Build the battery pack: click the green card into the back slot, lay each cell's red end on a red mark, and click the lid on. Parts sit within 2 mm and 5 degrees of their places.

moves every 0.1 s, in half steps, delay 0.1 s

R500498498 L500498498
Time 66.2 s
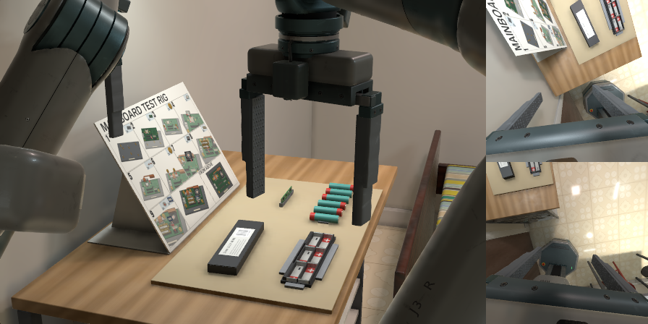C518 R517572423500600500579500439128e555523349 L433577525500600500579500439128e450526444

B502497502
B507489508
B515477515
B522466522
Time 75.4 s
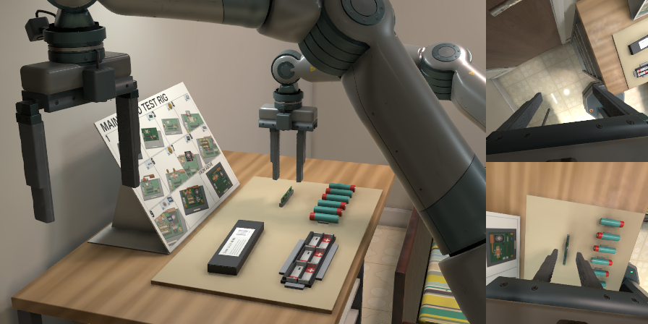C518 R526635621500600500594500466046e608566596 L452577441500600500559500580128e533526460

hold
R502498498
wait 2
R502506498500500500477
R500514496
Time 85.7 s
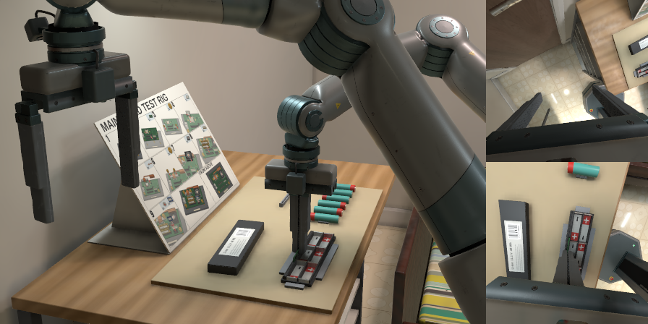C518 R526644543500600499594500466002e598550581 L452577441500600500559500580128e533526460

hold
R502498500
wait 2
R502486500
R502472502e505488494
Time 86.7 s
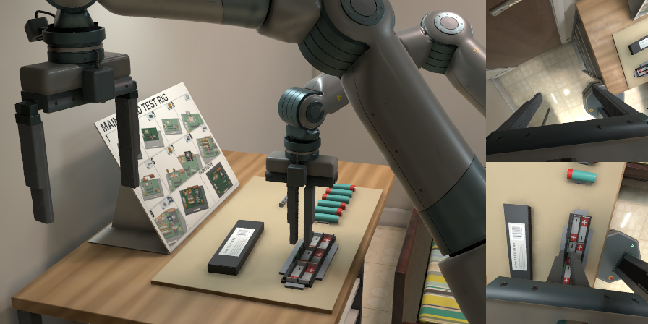C518 R527640544500600499594500466023e601548581 L452577441500600500559500580128e533526460

R543490603500500500527e565514551
R545496609
R545498609
R547500608502502500500
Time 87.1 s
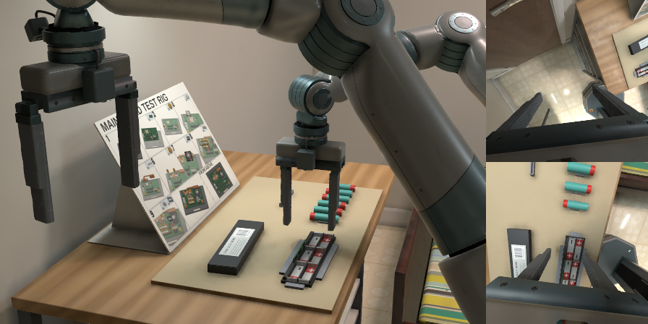C518 R533637560500600499594500466081e611550588 L452577441500600500559500580128e533526460

R547500608e562524543
R545502605e557522537
R535500585e545518528
R525500560e528514518
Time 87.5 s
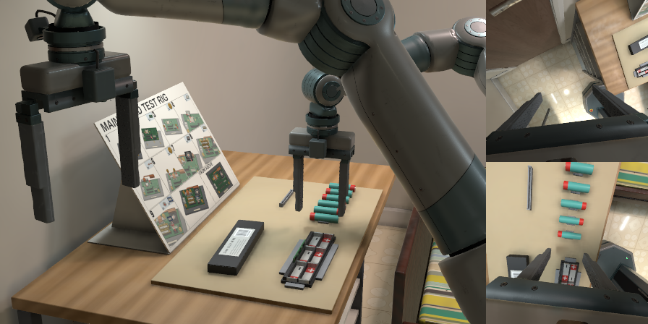C518 R541638578500600500594500465081e623554596 L452576441500600500559500580128e533526460

R515498533
R507498513
hold
hold
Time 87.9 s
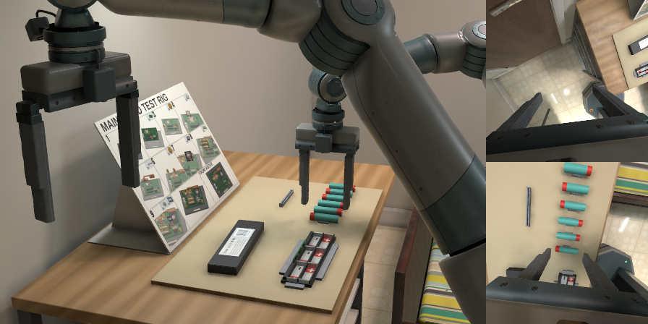C518 R544638586500600500594500465081e628555599 L452577442500600500559500580128e533526460

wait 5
R500498496
hold
hold
hold
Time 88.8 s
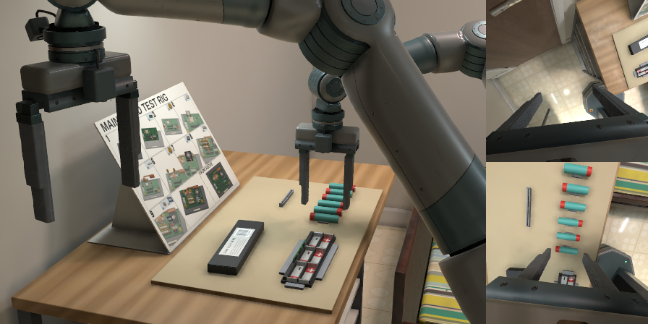C518 R544638586500600500594500465081e627555598 L452577441500600500559500580128e533526460

hold
R500502498
R500510498500498500500
R498520498
R498528498
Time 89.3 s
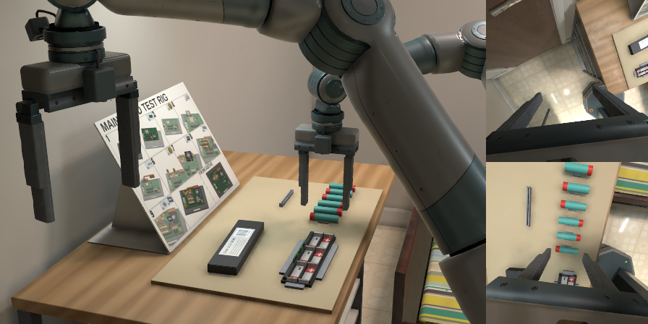C518 R544639586500600500594500466081e627555599 L452577441500600500559500580128e533526460

R500530498
R500526498
R502518498
R502512498
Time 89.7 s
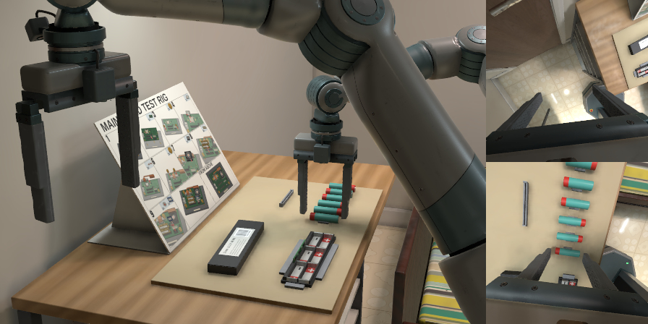C518 R543644586500600500594500466081e626558600 L452577441500600500559500580128e533526460

hold
hold
hold
R502498498500500500460
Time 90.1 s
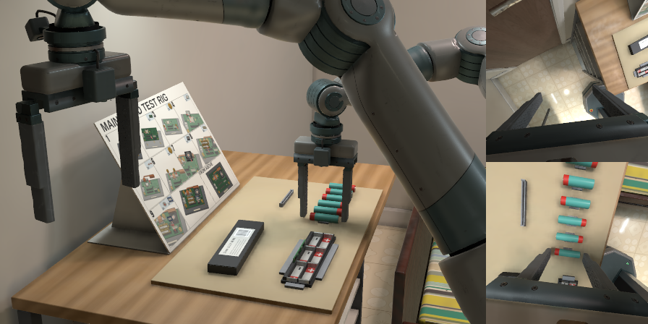C518 R544645586500600500594500466081e626558600 L452577441500600500559500580128e533526460

R502498498500500500460
R502498500500500500460
R500498500500500500490
R500498500500500500490
R500498498500500500490
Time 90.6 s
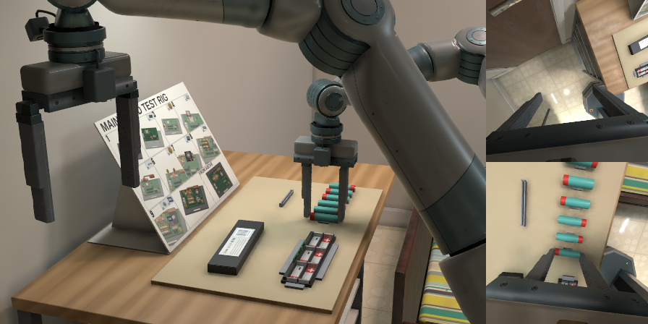C518 R544645586500600500594500466064e626559600 L452577441500600500559500580128e533526460

hold
R502498498
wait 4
R502482498
R500468498500498500500
R499458492500494500500
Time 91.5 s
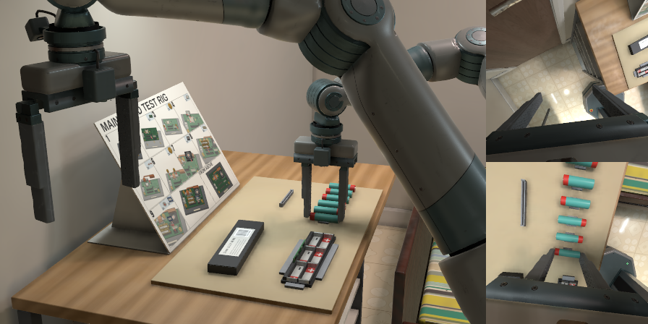C518 R544645586500600500594500466064e626558600 L452577441500600500559500580128e533526460

R496460482500488500500
R489468463500474500500e483484485
R483476447500462500500
R480486435500454500500
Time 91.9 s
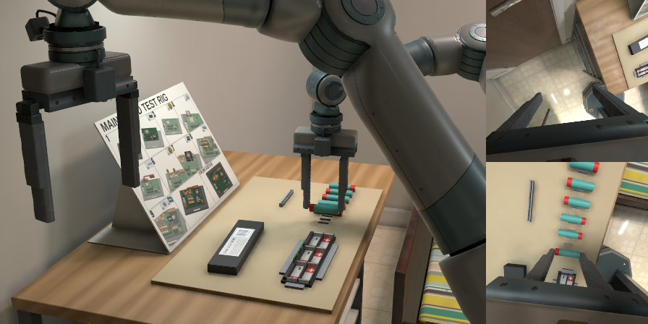C518 R543639584500600500596500472064e626556599 L452576441500600500559500580128e533526460

R478492432500452500500
R478496432500450500500
R478498432500450500500
R480500431500450500500e458502483
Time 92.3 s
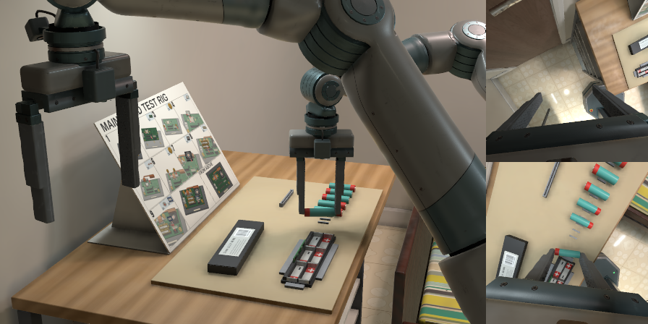C518 R539637573500600500600500499064e620555596 L452577441500600500559500580128e533526460

R480498431498450500500e458500481
R480498431498450502500
R478498432498450502500
R478498432500450500500
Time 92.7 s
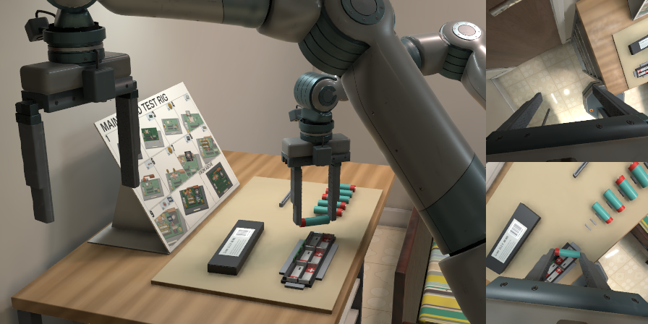C518 R535637561500600500596500529064e613555593 L452577441500600500559500580128e533526460

R478498432500450500500
R480498431500450500500
R480498431500450500500e454506474
R480498431500450500500e453506472
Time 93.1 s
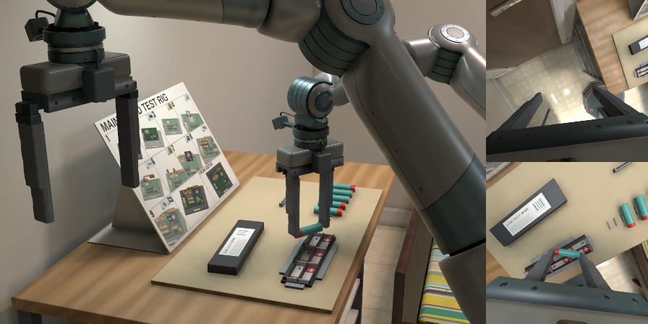C518 R531637550500600500583500555064e606556589 L452577441500600500559500580128e533526460

R478500432500450500500e451506470
R478500432498450500500
R478500434498452502500
R480502433500452502500
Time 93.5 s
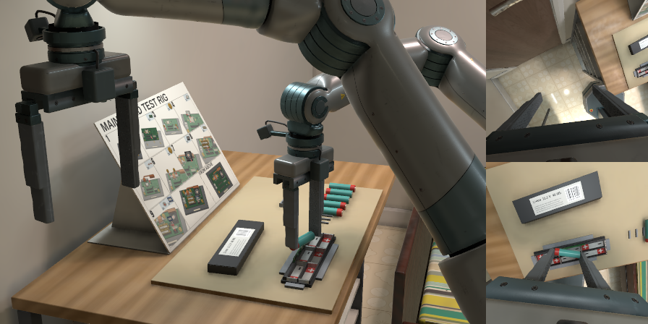C518 R527637539500600500563500577064e598556584 L452577441500600500559500580128e533526460

R480502435500452502500
R485500447500460500500
R491500461500472500500
hold
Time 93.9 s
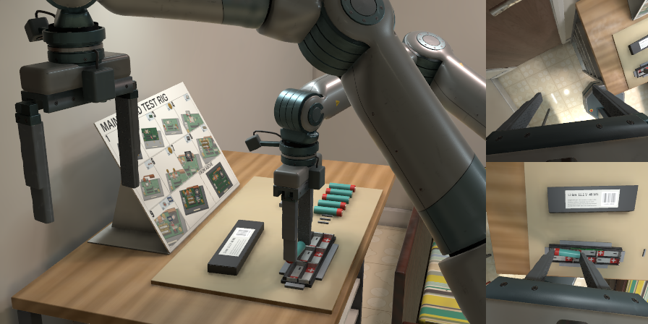C518 R523638527500600500538500592064e589559579 L452577441500600500559500580128e533526460

R499498490500494500500
hold
R502498500
hold
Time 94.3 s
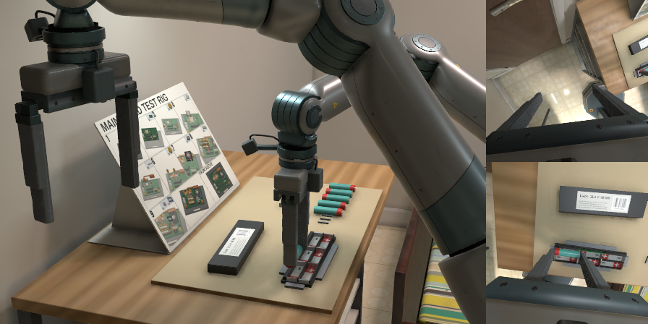C518 R523638525500600500534500594064e588559578 L452577441500600500559500580128e533526460

hold
hold
hold
hold
R502498502
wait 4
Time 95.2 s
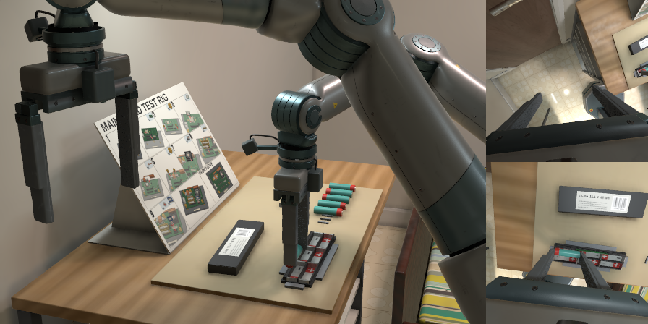C518 R523638526500600500534500594064e588559579 L452577441500600500559500580128e533526460

R508498499
R512498497
R512502497e504496502
R510508497
R508518497
